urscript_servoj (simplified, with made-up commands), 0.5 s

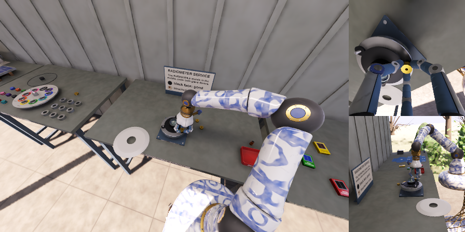R joints 22 46 76 109 -51 61 -122, 433 249 86, 5 10 -99, -96 -26 -8, 18, tips 0 -17 147, 14 8 145, -16 8 147. Torso joints 500. Base. Head 17 48. Camera 16 173 673, 64 19 -74, 29 -96 0
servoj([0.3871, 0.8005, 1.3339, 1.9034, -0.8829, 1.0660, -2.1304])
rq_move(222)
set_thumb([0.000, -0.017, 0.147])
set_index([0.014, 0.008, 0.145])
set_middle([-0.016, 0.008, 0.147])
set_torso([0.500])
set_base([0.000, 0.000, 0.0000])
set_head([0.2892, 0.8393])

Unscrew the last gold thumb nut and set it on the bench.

servoj([0.3540, 0.6896, 1.2310, 1.9046, -0.7534, 0.9833, -1.6272])
rq_move(208)
set_thumb([0.000, -0.022, 0.147])
set_index([0.018, 0.012, 0.146])
set_middle([-0.021, 0.011, 0.147])
set_base([0.000, 0.000, 0.0002])
set_head([0.2872, 0.8391])
